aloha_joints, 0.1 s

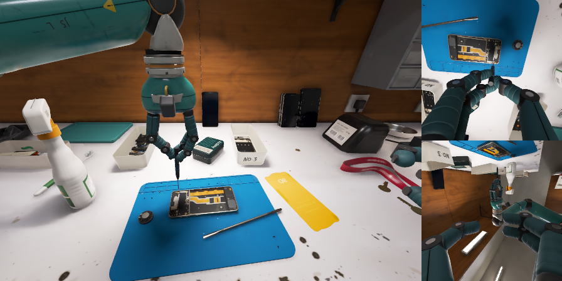R joints -15 49 3 120 -40 44 -5, 338 -223 932, 50 87 0, -87 50 -1, 33, tips 0 -26 130, 12 25 131, -12 24 131. L joints 71 33 -51 93 -114 102 165, 472 68 873, 1 0 -100, -15 99 0, 0, tips 0 9 145, 12 -7 147, -12 2 144. Torso joints 470. Base. Head -1 29. Camera 199 -1 1047, 88 -1 -48, -1 -100 0
[1.247, 0.571, -0.897, 1.631, -1.983, 1.789, 2.873, 0.00, 0.000, 0.009, 0.145, 0.012, -0.007, 0.147, -0.012, 0.002, 0.144, -0.254, 0.862, 0.047, 2.088, -0.702, 0.766, -0.095, 0.27, 0.000, -0.026, 0.130, 0.012, 0.025, 0.131, -0.012, 0.024, 0.131, 0.470, 0.000, 0.000, 0.000, -0.010, 0.498]

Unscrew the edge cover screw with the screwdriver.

[1.275, 0.596, -0.944, 1.642, -1.944, 1.748, 2.495, 0.00, 0.000, -0.004, 0.139, 0.012, 0.010, 0.139, -0.012, 0.006, 0.142, -0.254, 0.862, 0.047, 2.088, -0.702, 0.765, -0.095, 0.27, 0.000, -0.026, 0.130, 0.012, 0.025, 0.131, -0.012, 0.025, 0.131, 0.470, 0.000, 0.000, 0.000, -0.010, 0.495]
